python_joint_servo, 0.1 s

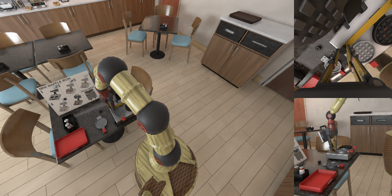R joints 1 26 35 82 1 37 -125, 633 -5 866, 0 1 -100, -83 -56 0, 25. Torso joints 250. Camera 32 141 1732, 41 -42 -81, -71 -70 1
arm.servo_j([0.014, 0.462, 0.604, 1.431, 0.013, 0.640, -2.187])
arm.gripper.move(0.025)
torso.move(0.250)

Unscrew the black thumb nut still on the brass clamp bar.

arm.servo_j([0.017, 0.453, 0.610, 1.439, 0.014, 0.627, -2.626])
arm.gripper.move(0.035)
